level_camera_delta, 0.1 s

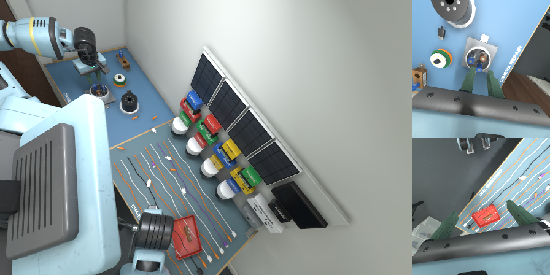R 45 690 14, 0 100 0, -2 0 100, 110. L -263 802 638, 0 100 1, -73 1 -69, 27. Base. Camera 940, 28 84 45, 95 -32 0

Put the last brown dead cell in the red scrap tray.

R500500500 L505503494500447499500 B500500500
